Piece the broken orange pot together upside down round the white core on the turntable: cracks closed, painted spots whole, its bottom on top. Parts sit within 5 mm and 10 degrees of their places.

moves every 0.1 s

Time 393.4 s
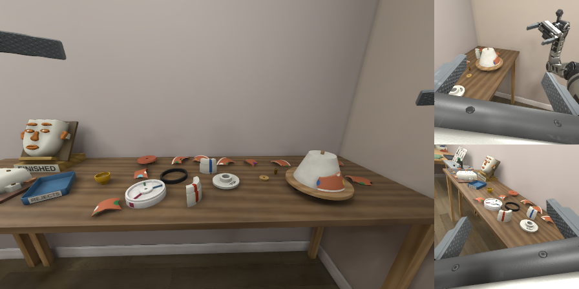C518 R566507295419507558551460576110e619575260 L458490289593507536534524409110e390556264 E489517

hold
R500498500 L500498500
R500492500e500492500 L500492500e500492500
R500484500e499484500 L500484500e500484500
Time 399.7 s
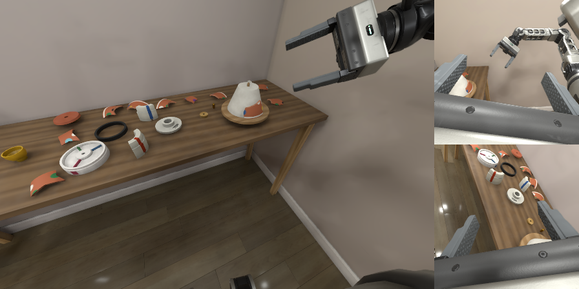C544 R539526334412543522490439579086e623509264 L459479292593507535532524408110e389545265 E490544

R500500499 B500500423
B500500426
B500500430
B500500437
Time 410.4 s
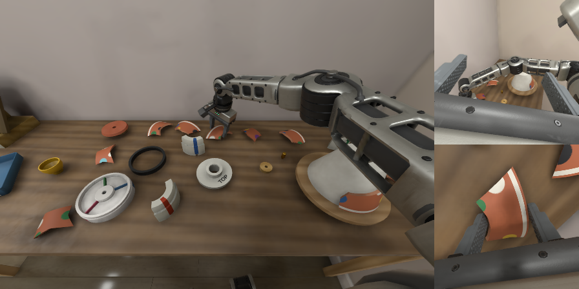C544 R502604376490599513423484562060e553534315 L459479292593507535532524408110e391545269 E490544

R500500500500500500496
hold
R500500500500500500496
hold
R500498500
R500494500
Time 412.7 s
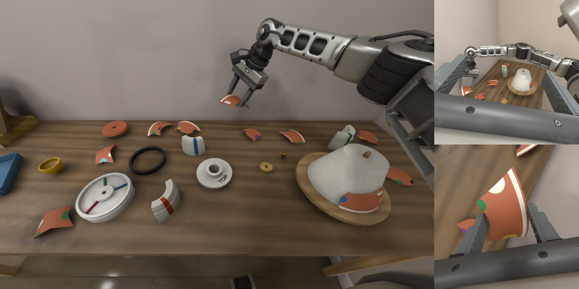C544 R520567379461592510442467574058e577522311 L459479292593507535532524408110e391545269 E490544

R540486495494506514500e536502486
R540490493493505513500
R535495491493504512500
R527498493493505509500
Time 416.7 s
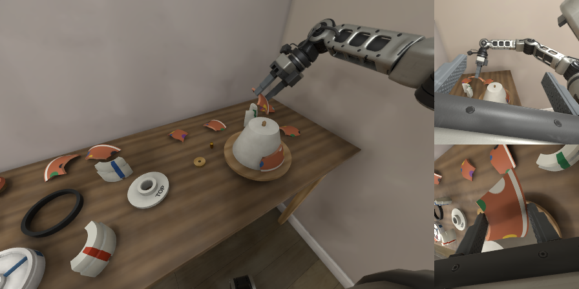C544 R542563374439579502572554544058e595522303 L459479292593507535532524408110e391545268 E490544

R537511479489502512500
R539515475487502513500
R538520472486502513500
R534524470486502513500
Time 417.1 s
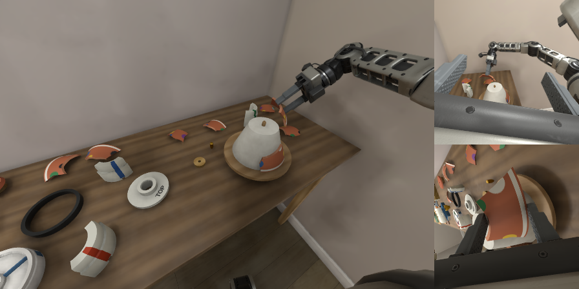C544 R558569364426566491562573530058e605529297 L459479292593507535532524408110e390545269 E490544

R528530468487502514500
R521533469487502513500
R512530474489501511500
R505525481491501508500
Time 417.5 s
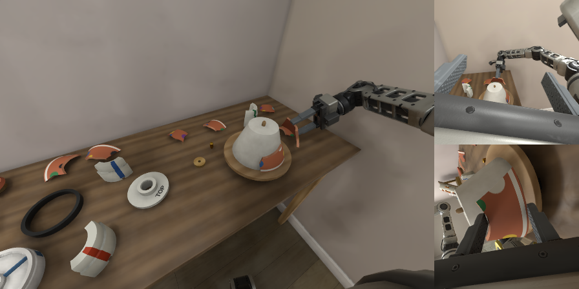C544 R567583351414548483547587514058e610538290 L459479292593507535532524408110e390545269 E490544

R501515489495500505500
hold
hold
R500499501500500499500
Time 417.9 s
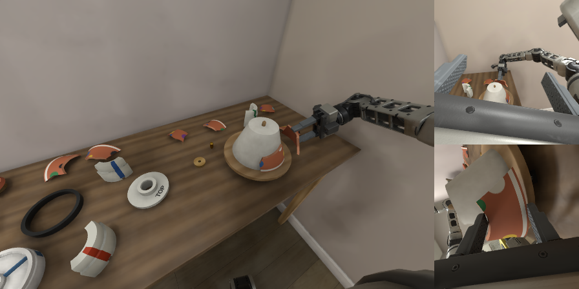C544 R568586348412544481543590510058e611541290 L459479292593507535532524408110e391545269 E490544

hold
R499501500
R492504501
R486508501
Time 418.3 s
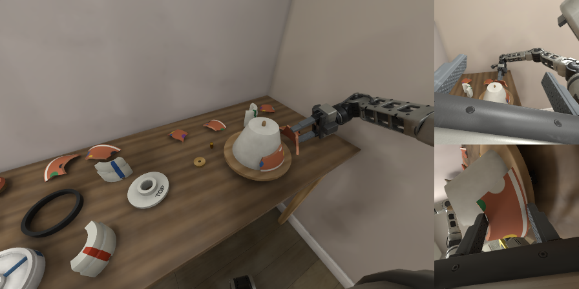C544 R567587348412544481543590509058e610541290 L459479292593507535532524408110e390545269 E490544

R487509501
R491508499
R495505499500501500500
R498503500
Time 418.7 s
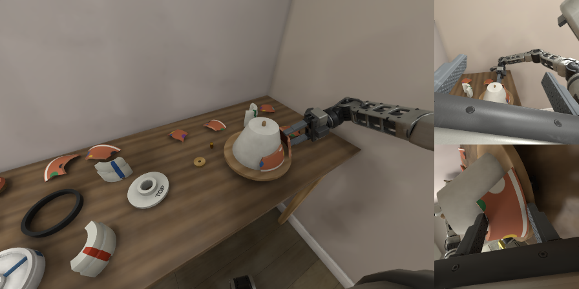C544 R562590348412544481543590509058e610542290 L459479292593507535532524408110e390545269 E490544

hold
R500501500
hold
hold
R500500500500500500510
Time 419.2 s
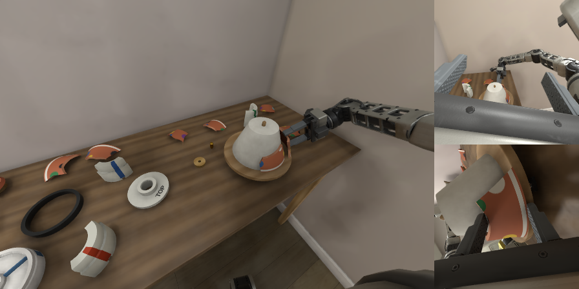C544 R562591348412544482543590509058e610542290 L459479292593507535532524408110e390545269 E490544

R500500500500500500508
hold
hold
R502499500
R506497501
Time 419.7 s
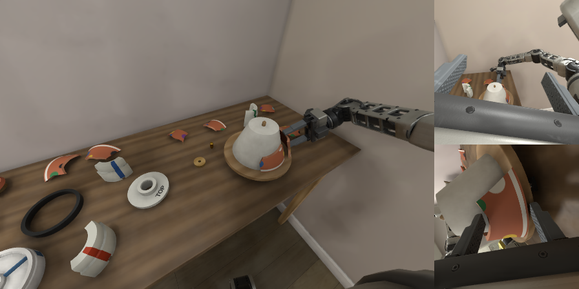C544 R562591348412544482543590509066e610542290 L459479292593507535532524408110e390545269 E490544

R507494501499500502500
R506493500499501506500
R504492499499502509500
R505492499498502509500
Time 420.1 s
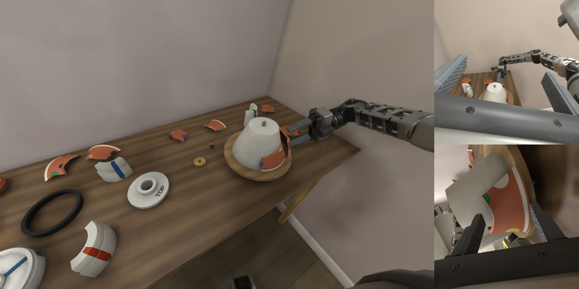C544 R565588348409537483536593507066e610543290 L459479292593507535532524408110e391545269 E490544

R499493498498501507500
R489495497e503497497
R483497497e504494496
R484499497
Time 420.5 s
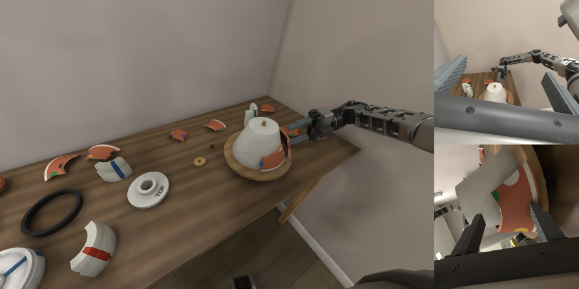C544 R561585347407531483531595505066e611543289 L459479292593507535532524408110e391545269 E490544

R486500497
R488501497
R490501498
R494500499
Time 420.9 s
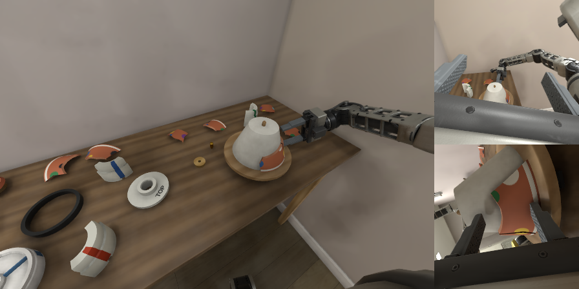C544 R556586346407531483531595505066e611543289 L459479292593507535532524408110e391545269 E490544

R497500500
hold
R502499500
R509498501
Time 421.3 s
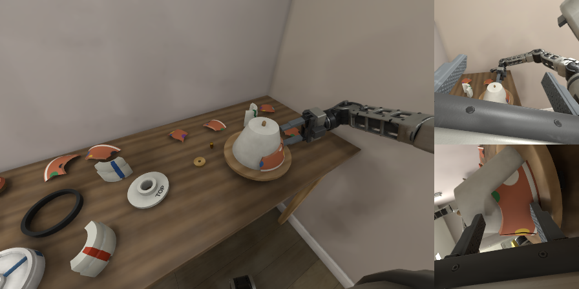C544 R557585346407532483531595505066e611542288 L459479292593507535532524408110e391545269 E490544

R519493504
R525485505
R521484504
R510492501
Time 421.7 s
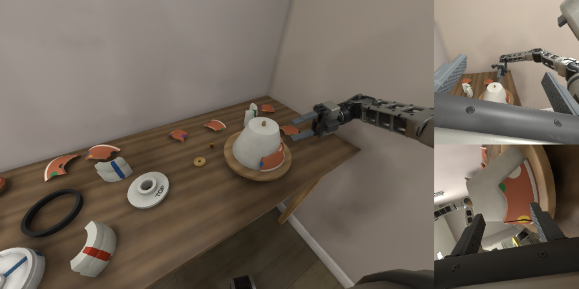C544 R565580348407531483531595505066e611541289 L459479292593507535532524408110e390545269 E490544

R502498500
hold
hold
R501499502503500495520
R501497504505499490500
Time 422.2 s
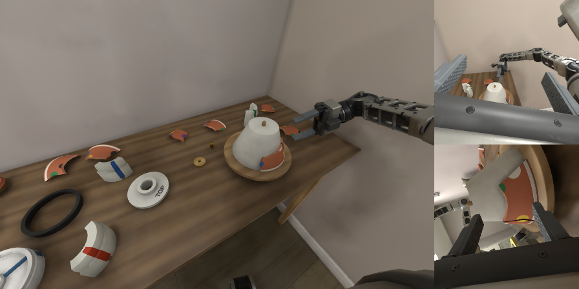C544 R566580349408536484535593508086e612540288 L459479292593507535532524408110e390545269 E490544

R501495506507499487500
R499496508508499485500
R499496510509498484500
R498497511509498484500
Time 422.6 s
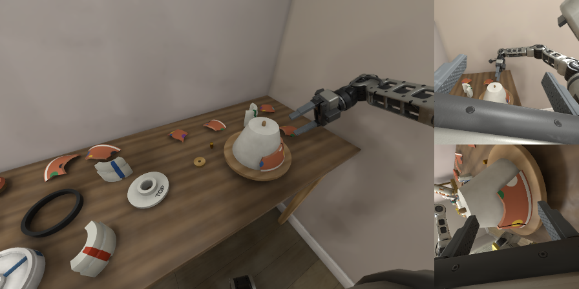C544 R565578352417555487552583518086e613535288 L459479292593507535532524408110e390545269 E490544

R496498513508498484500
R496499515508498483500
R495499517509498483500e492486508
R494499518509498484500e491484508
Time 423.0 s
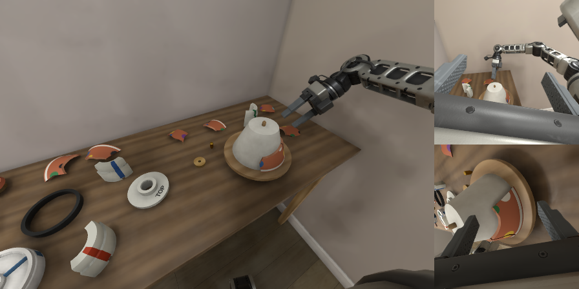C544 R564577358434575493570565530086e610530291 L459479292593507535532524408110e390545269 E490544

R493500519509498484500e489488511
R493501520508498484500e487491511
R492502521508498484500e484490514
R492502521509498484500
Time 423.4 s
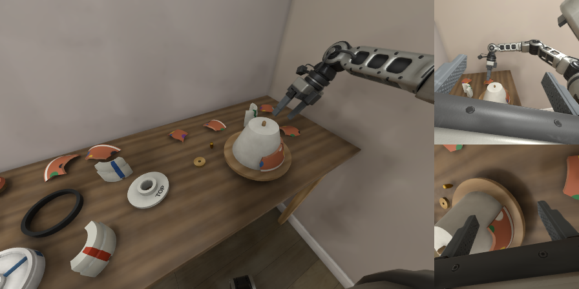C544 R560578368457590502583539540086e604525296 L459479292593507535532524408110e390545269 E490544

R491503521509498484500
R492504521509498484500
R492504521509498484500
R493503520508499484500
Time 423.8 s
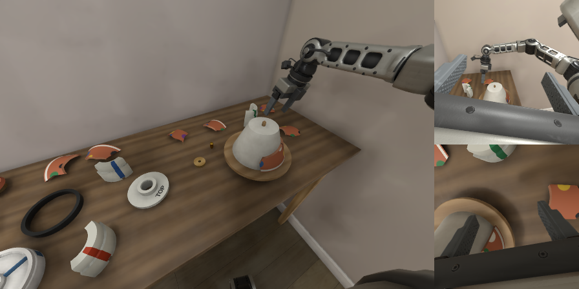C544 R557580377479597514588512546086e597521302 L459479292593507535532524408110e390545269 E490544

R495502517507499486500
R497502512506499490500
R498502506503499495500
R499501502501500498500
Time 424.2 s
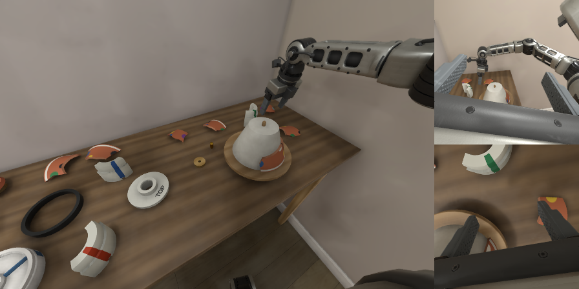C544 R555580381491598520588498548086e591520305 L459479292593507535532524408110e390545269 E490544

hold
hold
B500500501
B499500507
B498500518
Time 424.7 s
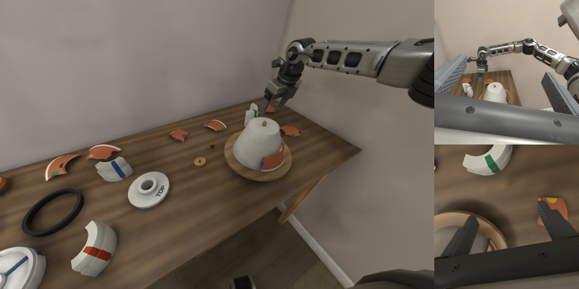C545 R555580381492598520588498547086e591520305 L459479292593507535532524408110e390545268 E490544

B498500530
B497500542
R498500500500499500500 L499500500 B496500553
L499500499 B494500562
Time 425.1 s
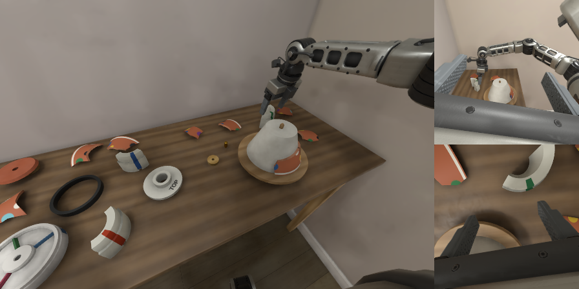C545 R555580381491598520588498548086e591520305 L459479292593507535532524408110e390545268 E490544

B494500569
R499500500 B494499573
B494499576
L500500500 B493499576
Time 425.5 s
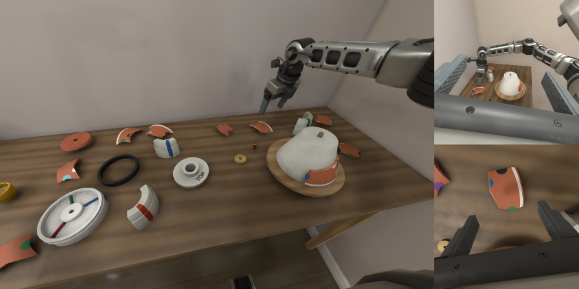C545 R555580381491598520588498548086e590520305 L459479292593507535532524408110e390545268 E490544

B493500575
B494500571
B495500564
B496499556
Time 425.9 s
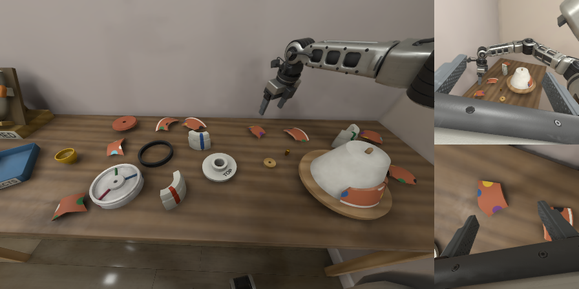C544 R555580381492598520588498548086e590520305 L458479292593507535533524408110e390545268 E490544

R501500500 B496500546
R502500500 B497500536
L501500500 B498500523
R501500500 B499500511
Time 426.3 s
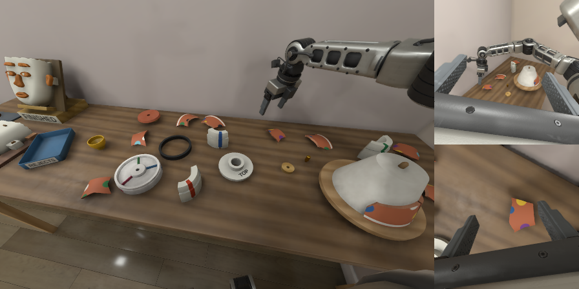C544 R555580381492598520588498548086e591520305 L458479292593507535533524408110e391545269 E490544

R502500500 L502500501 B500500509
B500500520
R499500500 B500500538
R497500500 B500500553
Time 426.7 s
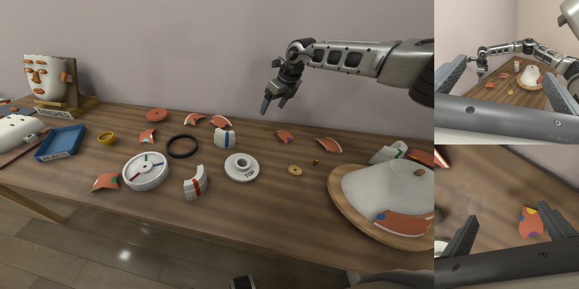C544 R555580381491598520588498548086e591520305 L459479292593507535532524408110e390545268 E490544

L498500499 B500500562
B500500566
R500500500 B500500564
L500500500 B500500558
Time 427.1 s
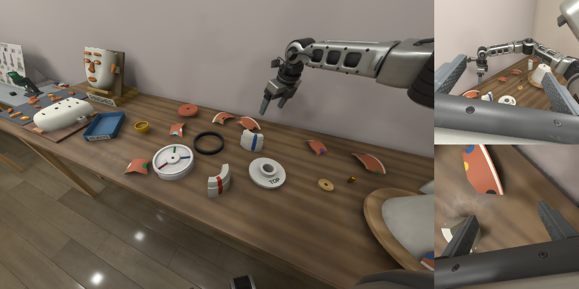C544 R555580381491598520588498548086e591520305 L458479292593507535533524408110e390545268 E490544

B500500546
R501500500 B500500531
R502500500 B500500514
R503500499 L502500501
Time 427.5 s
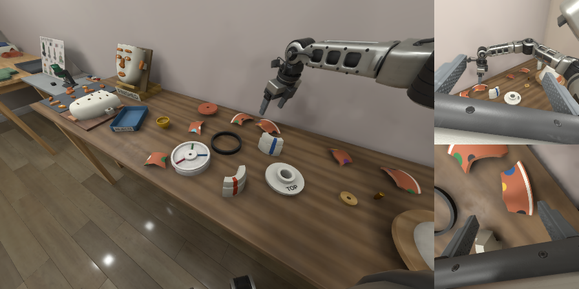C544 R555580381492598520588498548086e591520305 L458479292593507535533524408110e390545268 E490544

hold
R500500500
hold
hold
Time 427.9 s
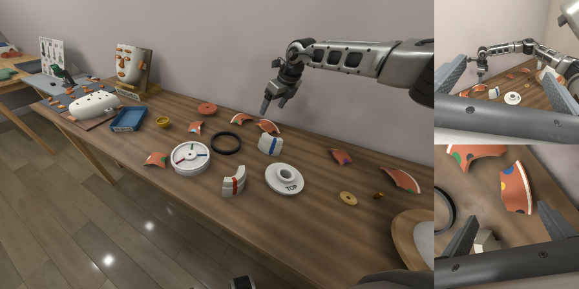C544 R555580381491598520588498548086e591520305 L459479292593507535532524408110e391545269 E490544

hold
R500500501501500499500
R499501502501500498500
R499500502501500498500
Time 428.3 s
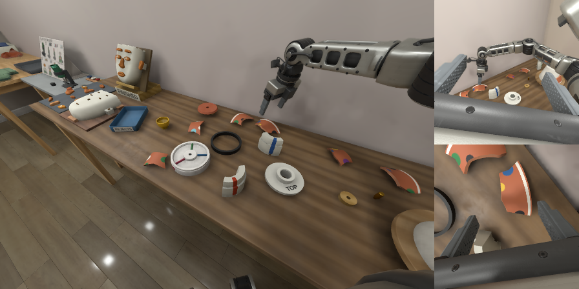C544 R555580381493597521588496548086e591519305 L459479292593507535532524408110e390545269 E490544

R499500502501500497500
R499500503503499495500
R499500504504499493500
R499502505504499492500
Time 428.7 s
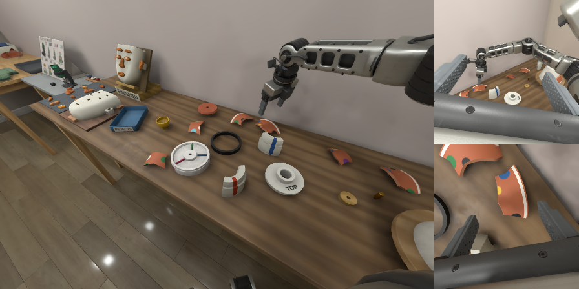C544 R555581383501597526586486548086e589519306 L459479292593507535532524408110e390545269 E490544

R497503506504499493500
hold
R500501501501500498500
hold
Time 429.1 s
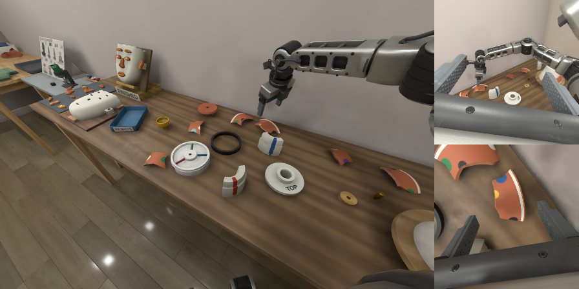C544 R554582384506596529585480549086e587518307 L459479292593507535532524408110e390545269 E490544

hold
R504523501496501498493
R509544503492501496500
R509548504490501495500
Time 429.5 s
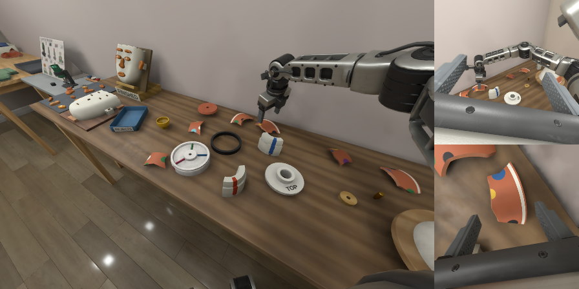C544 R557593385510597521585481549079e583523309 L459479292593507535532524408110e390545268 E490544

R506536504492501496500
R503524502
R503515502499500499500
R502508501
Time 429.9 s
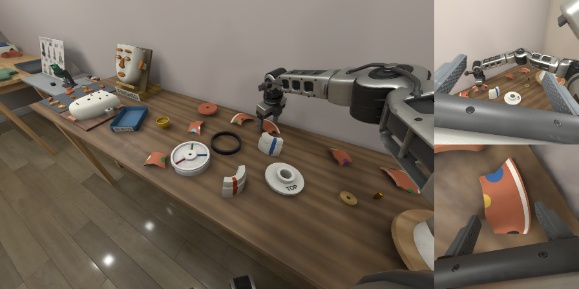C544 R558603386513598515585481550079e575531312 L459479292593507535532524408110e390545268 E490544

R500505501
hold
hold
hold
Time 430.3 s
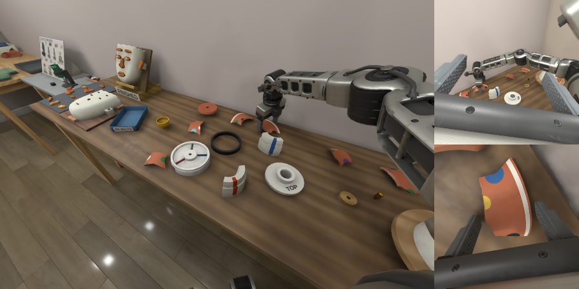C544 R558604386513598515585481550079e575532312 L459479292593507535532524408110e390545268 E490544

R500500500500500500496
hold
R500500500500500500496
hold
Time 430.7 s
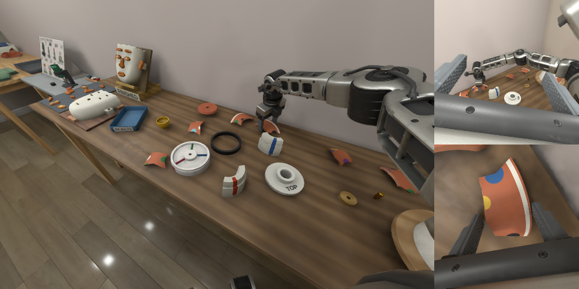C544 R558604386513598515585481550071e575532312 L459479292593507535532524408110e390545269 E490544

R500500500500500500496
hold
R500500500500500500496
hold
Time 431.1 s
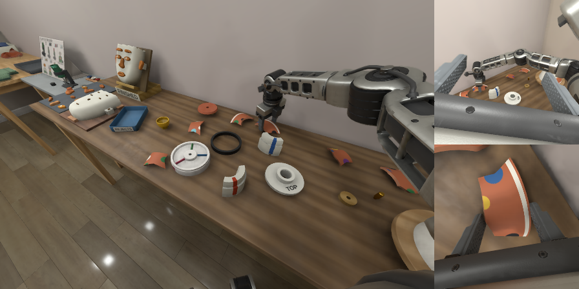C544 R558604386513598515585481550065e575532312 L459479292593507535532524408110e390545269 E490544

R500500500500500500496
hold
R500498500
R500494500
R500486500
R500476500
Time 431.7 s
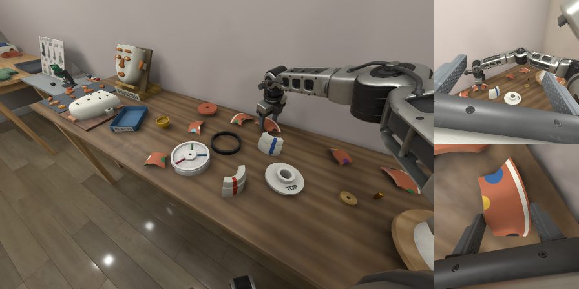C544 R558600386513598515585481550065e575530312 L459479292593507535532524408110e390545268 E490544

R500470500
R500469500
R501477500
R501489500
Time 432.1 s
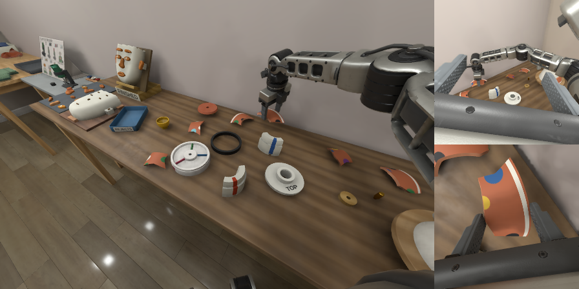C544 R558589386513598515585481550065e577524312 L459479292593507535532524408110e390545269 E490544

hold
hold
hold
R497491498500498495500
R493482496500497489500
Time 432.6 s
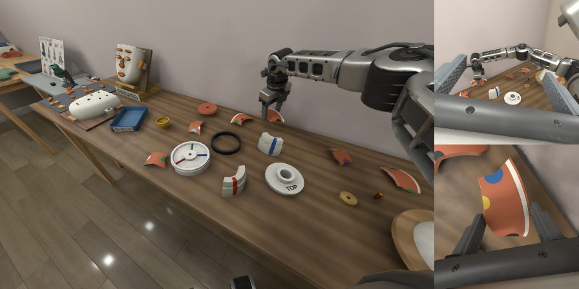C544 R558588386516598515584479551065e576523312 L459479292593507535532524408110e390545268 E490544

R488476494499495485500
R485476492499494484500
R482477490499494483500
R480479489499495483500
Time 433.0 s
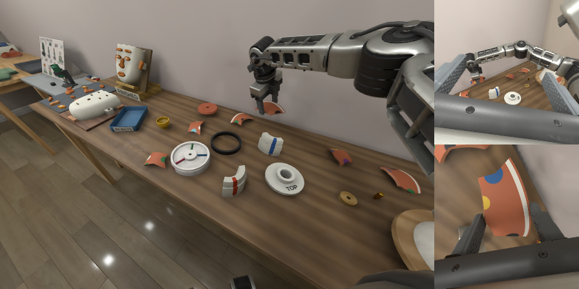C544 R552578383537592516572461557065e568517312 L459479292593507535532524408110e390545268 E490544

R478483489498494483500
R477487489499494483500
R477491488499494483500e469494500
R479495489499494484500e470496499
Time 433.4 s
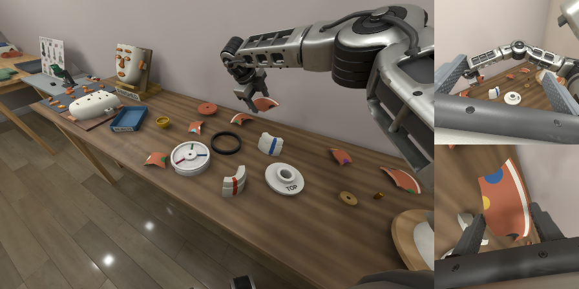C544 R542572378557580519554446564065e556513313 L459479292593507535532524408110e390545268 E490544

R483499491499495486500
R488501494497493489500
R494502497484481490500
R498501499471469489500
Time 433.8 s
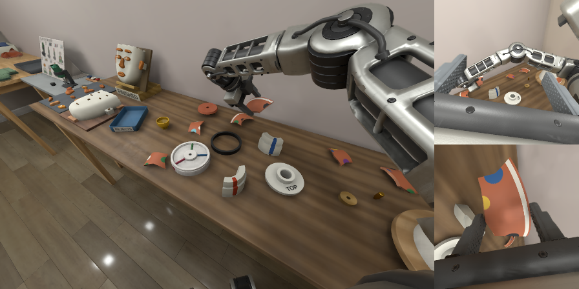C544 R537572375568570522532445577065e548514313 L459479292593507535532524408110e391545268 E490544

R500500500465464488500
R500499500463462488500
R500499500462462488500
R500499500463462488500
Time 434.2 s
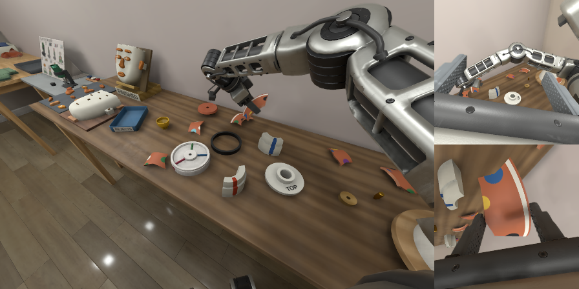C544 R536572375568570522475494597065e547514313 L459479292593507535532524408110e390545268 E490544

R500500500463462487500
R500500500463461487500
R500500500463462488500
R500500500463462488500
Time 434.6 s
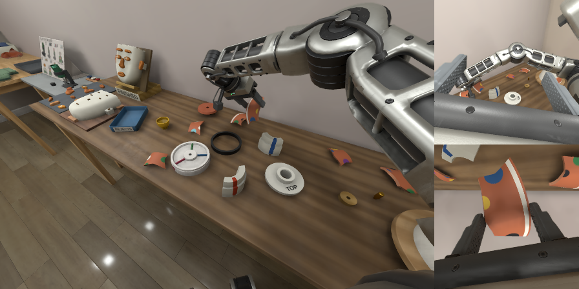C544 R536572375568570523433547557065e547514312 L459479292593507535532524408110e390545268 E490544

R500500500462462488500
R500500500465464488500
R500500500478477492500
hold
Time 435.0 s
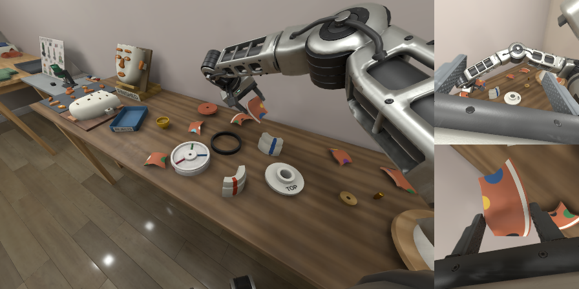C544 R536572375568570523430571494065e547514312 L459479292593507535532524408110e390545268 E490544

hold
hold
B500500497
B500500488
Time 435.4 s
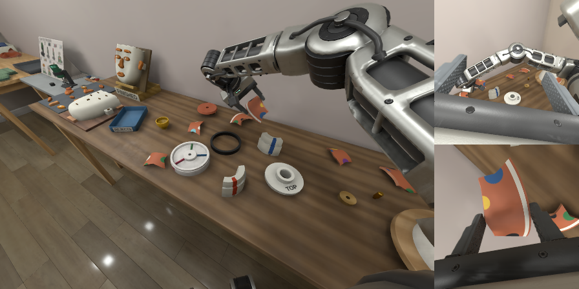C544 R536572375568570523430571493065e547514312 L459479292593507535532524408110e391545269 E490544

B500500476
R501500500 B500500464
R502499500 B500500453
L501500500 B500500443
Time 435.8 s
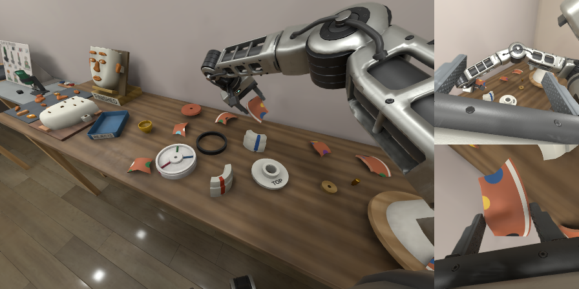C544 R537572375568570523430571493065e545514313 L459479292593507535532524408110e390545266 E490544

R501500499 B500500435
R501500499499500500500 B500500429
L501500500 B500500425
B500500423
